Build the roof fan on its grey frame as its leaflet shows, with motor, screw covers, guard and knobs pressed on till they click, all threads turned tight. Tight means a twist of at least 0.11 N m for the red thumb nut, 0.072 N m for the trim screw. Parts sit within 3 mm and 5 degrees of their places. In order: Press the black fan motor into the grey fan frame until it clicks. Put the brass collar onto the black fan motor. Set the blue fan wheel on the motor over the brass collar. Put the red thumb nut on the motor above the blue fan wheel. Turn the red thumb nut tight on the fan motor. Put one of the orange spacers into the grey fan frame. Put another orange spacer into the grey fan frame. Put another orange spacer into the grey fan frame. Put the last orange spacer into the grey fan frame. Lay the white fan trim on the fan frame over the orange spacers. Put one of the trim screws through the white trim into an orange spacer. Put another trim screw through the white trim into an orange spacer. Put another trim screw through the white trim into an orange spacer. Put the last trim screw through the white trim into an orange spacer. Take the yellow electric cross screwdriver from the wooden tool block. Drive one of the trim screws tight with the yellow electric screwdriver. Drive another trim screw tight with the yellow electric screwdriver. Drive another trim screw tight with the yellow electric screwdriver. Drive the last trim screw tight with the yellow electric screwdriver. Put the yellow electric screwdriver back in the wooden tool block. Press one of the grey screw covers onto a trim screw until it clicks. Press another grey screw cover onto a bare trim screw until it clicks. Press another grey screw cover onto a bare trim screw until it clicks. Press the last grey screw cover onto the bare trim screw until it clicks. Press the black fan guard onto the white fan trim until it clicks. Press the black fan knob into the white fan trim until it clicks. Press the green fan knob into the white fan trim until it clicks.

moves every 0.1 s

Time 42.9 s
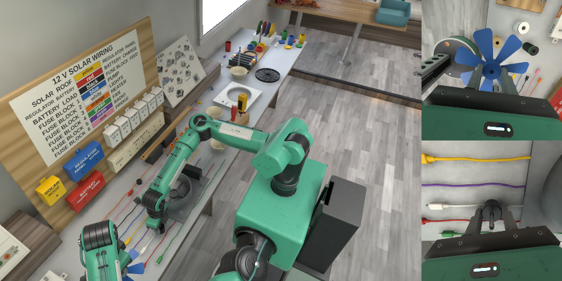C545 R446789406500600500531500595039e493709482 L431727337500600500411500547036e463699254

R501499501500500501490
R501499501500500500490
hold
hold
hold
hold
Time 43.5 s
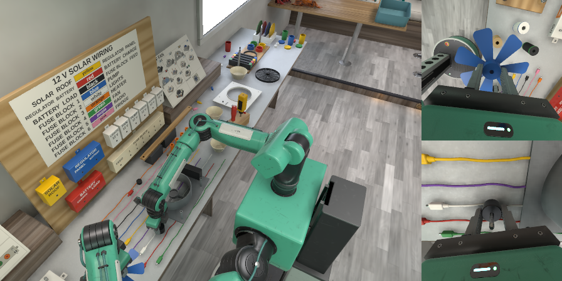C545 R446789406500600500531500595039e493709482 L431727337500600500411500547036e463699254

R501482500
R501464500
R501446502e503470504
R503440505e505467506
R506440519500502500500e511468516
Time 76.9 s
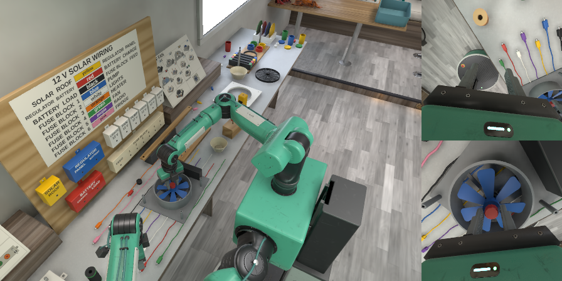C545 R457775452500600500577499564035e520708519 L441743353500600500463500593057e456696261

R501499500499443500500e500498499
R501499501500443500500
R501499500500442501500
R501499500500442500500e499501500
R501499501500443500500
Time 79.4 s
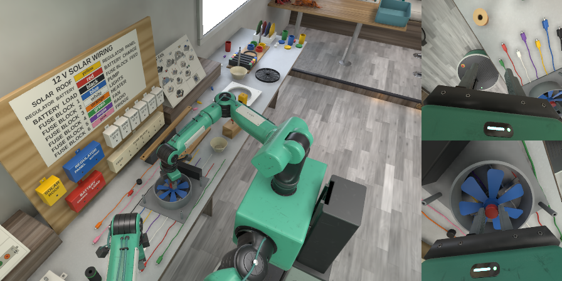C545 R457774452501600500559500419027e520706519 L441743353500600500463500593057e456697261

hold
hold
R501499501500523500500
R501499501500546500500
R501499501500557500500e499500499
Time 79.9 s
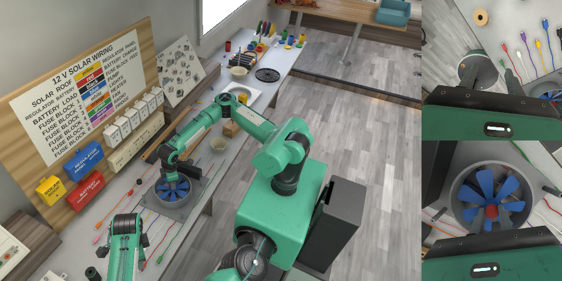C545 R457775452500600500531500405027e520707519 L441743353499600500463500593057e456697261

R501499501501557500500
R501499501501557500500
R501499501501557500500e498500498
R501499501501558500500
R501499501501558500500
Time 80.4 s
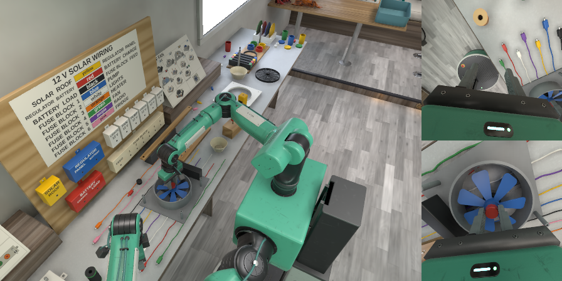C545 R457775452500600500426500432027e520707519 L441743352500600500463500593057e456697261

R501499501501557500500e499500500
R502499502501557500500
R502499502500557499500e499498499 Le499497502
R502499501500557499500
R502499501500557499500
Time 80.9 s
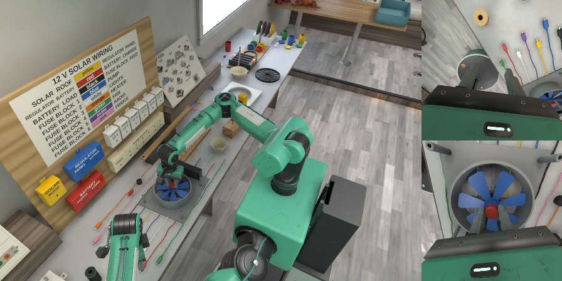C545 R456775452500600500404500528027e520707519 L441743352500600500463500593057e456696261

R502499501500558499500e499500499
R503499501500558499500
R503499501500557499500
R503499501500557499500e499499499
R503499501500557499500
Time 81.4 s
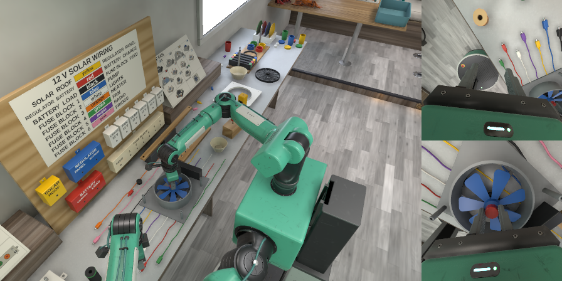C545 R456775452499600500466500594027e520707519 L441743353500600500463500593057e456696261

R503499501500557499500
R503499500500557499500
R503499500500557499500e499501499
R503499500500557500500
R503499500500557500500e499499499
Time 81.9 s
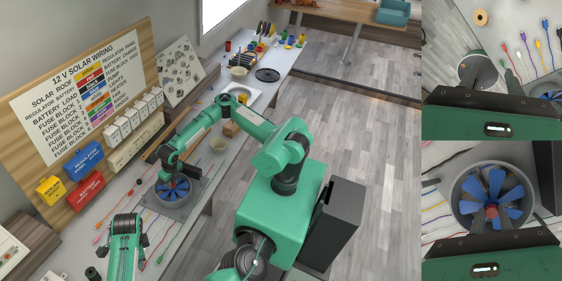C545 R456775453500600500571500571027e520708519 L441743353500600500463500593057e456696261

R503499500500557500500
R502499500500558500500
R502499500500558500500e498501498
R502499500500557500500
R502499500500553500510
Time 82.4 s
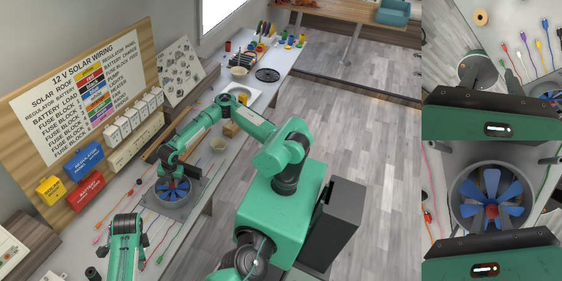C545 R457775453500600500599500485027e520708519 L441743353499600500463500593057e456696261

R502499500500534500507e500500500
R502499500500513500500
R501499500
hold
hold
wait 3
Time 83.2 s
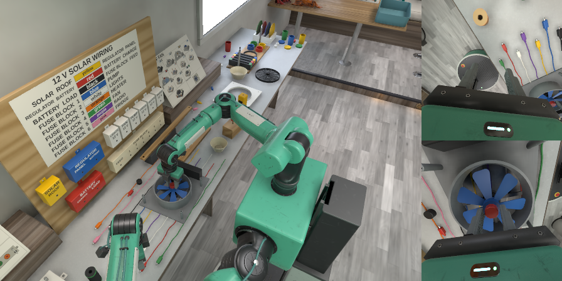C545 R457775452500600500590500456034e520708519 L441743353500600500463500593057e456696261

R501499500500478500500
R501499500499455500500
R501500500499444500500e500501501
R502500501500443501500
R502499500500442501500e499498498
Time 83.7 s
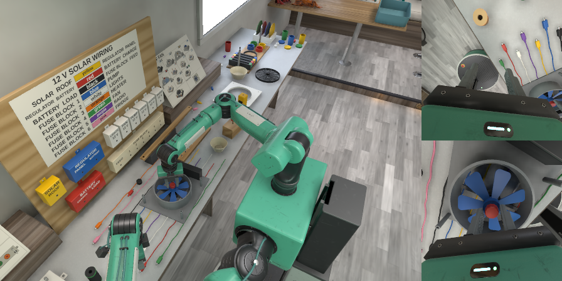C545 R457775452500600500596500526034e520708519 L441743353500600500463500593057e456696261

R502499500500442500500
R501499500500443500500
R501499501500443500500e499500499
R501499501500443500500
R501499500500443500500e499497499
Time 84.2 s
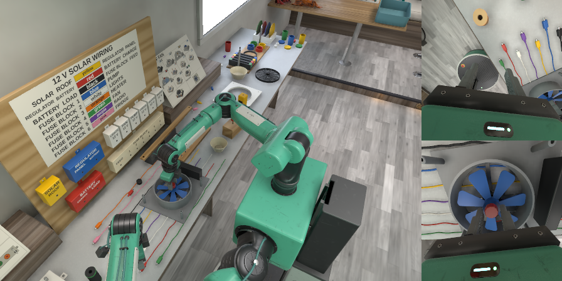C545 R457775453500600500526500597034e520707519 L441743353500600500463500593057e456696261

R501500500500443500500
R501499500500443500500
R501499501500443500500
R502499501500443500500e499500499
R502499501500443500500 Le498503502
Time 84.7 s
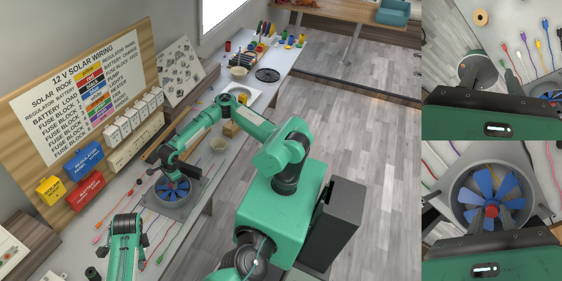C545 R457775453500600500431500572034e520707519 L441743353499600500463500593057e456696261

R501499500500442500500e498498498
R501499500500442500500
R501498500500443500500e499500500
R502499500499443500500
R501500501499443501500e500498499
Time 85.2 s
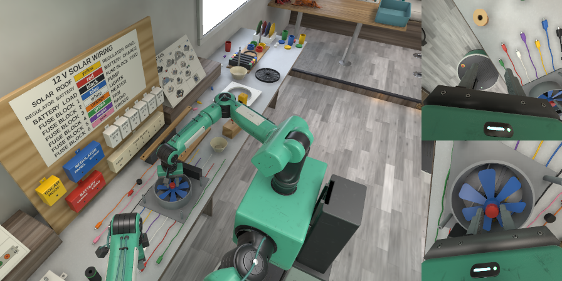C545 R457774452501600500403501477034e520707519 L441743353499600500463500593057e456695261

R501501501500443501500
R501499500500443500500
R501498500500443500500
R502499500500443500500e499499499
R502499501500443501500
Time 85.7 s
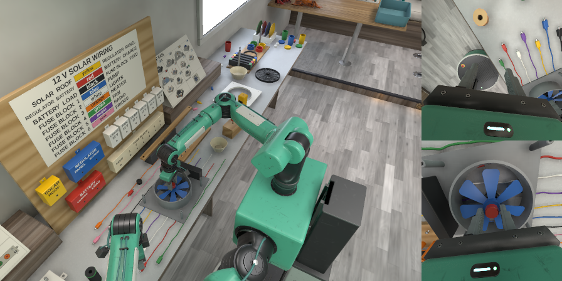C545 R457775452500600500470500405034e520707519 L441743353500600500463500593057e456697261

R501499500499443500500
R501499500499443500500e499499499
R501499500500446500488
R501499501500465501500
hold
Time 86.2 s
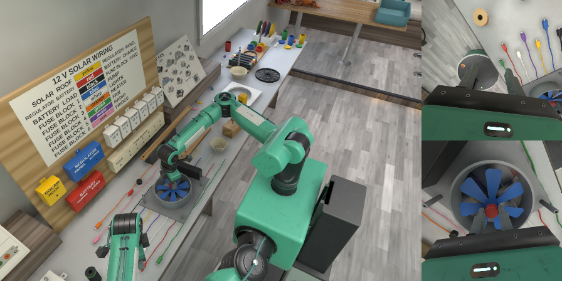C545 R457775452500600500555500416027e520706519 L441743353499600500463500593057e456697261

R502500500500498500500
hold
R502500500500500500494
hold
hold
R502500500500523500500
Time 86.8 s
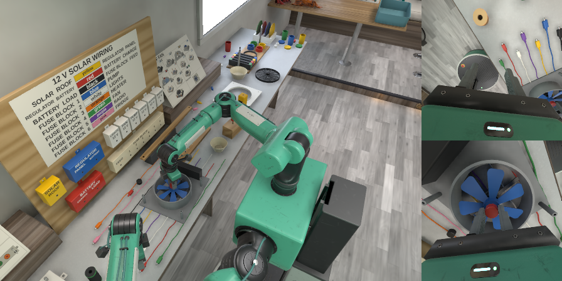C545 R457775452500600500559500419027e520706519 L441743353500600500463500593057e456697261

R502500500500546500500e498501498
R502500500500557500500
R502500500500558500500
R502500500500558500500e498501498
R502500500500558500500
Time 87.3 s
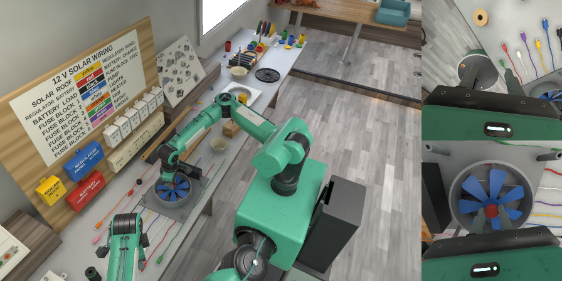C545 R457775452500600500470500405027e520707519 L441743353500600500463500593057e456697261

R502500501500557500500
R502500501500557500500e498501498
R502500501500557500500
R502500501500557500500
R502500501500557499500e498502499
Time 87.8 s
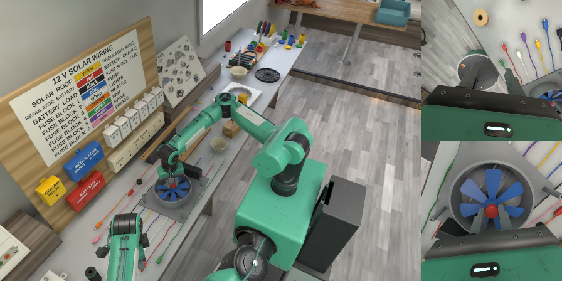C545 R457775452500600500403500477027e520707519 L441743352500600500463500593057e456697261

R502500501500558499500
R502500501500558500500e498499499 Le499497502
R502500501500557500500
R502500501500557499500
R502500501500557499500e499501499
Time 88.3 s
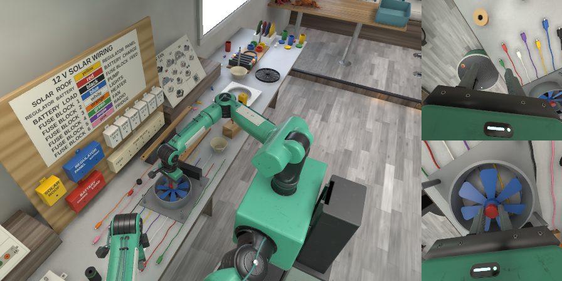C545 R457775452500600500431500572027e520707519 L441743353500600500463500593057e456696261

R502500501500557500500
R502500500500557500500
R502500500500558499500e499501499 Le499501501
R502500500500558499500
R502500500500557500500
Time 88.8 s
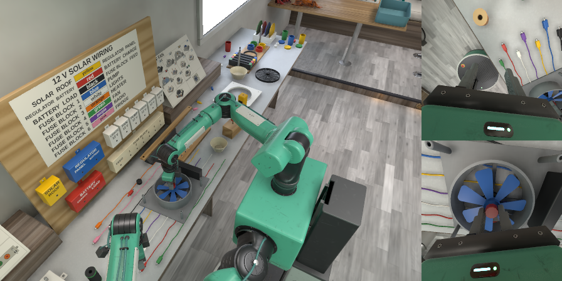C545 R457775452500600500527500596027e520707519 L441743353500600500463500593057e456696261

R502500500500557500500e500502501
R502500500500557500500
R502500500500557500500e499500500
R502500500500557500500
R502500500500557500500e499501500
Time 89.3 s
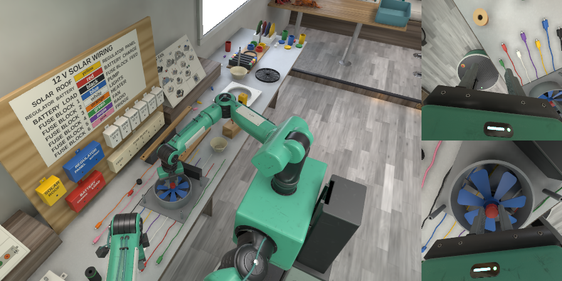C545 R457775452500600500597500526027e520708519 L441743353500600500463500593057e456696261

R502500500500557500500
R502500500500554500510e499501500
R502500500500535500507
hold
R501499501500502500500
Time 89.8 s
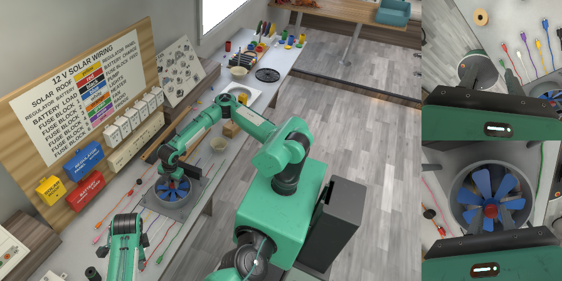C545 R457775452500600500590500456034e520708519 L441743353499600500463500593057e456696261

hold
hold
R501499500
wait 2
R501499500500477500500
R501499500500454500500e499500500
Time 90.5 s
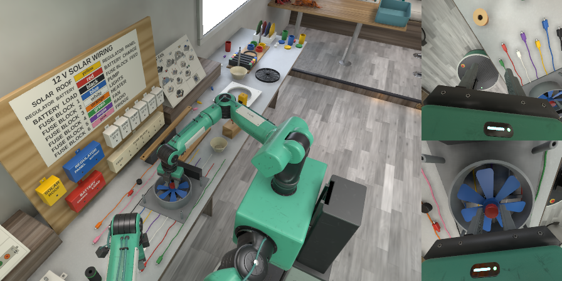C545 R457775452500600500597500476034e520708519 L441743353500600500463500593057e456696261

R501500500500443500500
R502499501500443500500e500500501
R502499501499443500500
R501499501499443500500e500497499
R501500500500443500500
